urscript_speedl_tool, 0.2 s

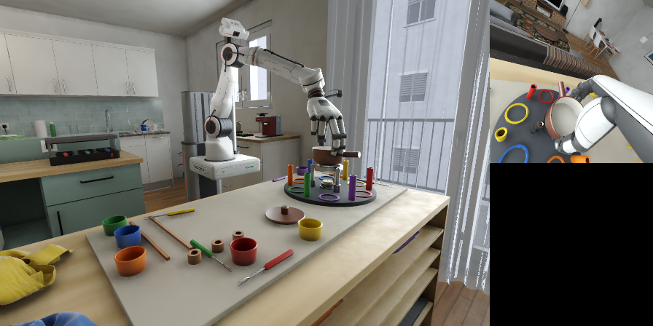R 306 139 906, 0 100 0, 10 0 -100, 105, tips 21 5 177, 34 131 178, 9 131 178, -14 61 79, -31 59 72. Base. Camera 315, -1 20 98, 100 3 0

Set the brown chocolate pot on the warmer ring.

speedl(in_tool([0.001, 0.002, 0.002, 0.01, -0.01, -0.05]), a=5)
rq_move(86)
set_thumb([0.000, 0.000, 0.000])
set_index([0.000, 0.000, 0.000])
set_middle([0.000, 0.000, 0.000])
set_ring([0.000, 0.000, 0.000])
set_little([0.000, 0.000, 0.000])
set_base([0.000, 0.000, 0.00])
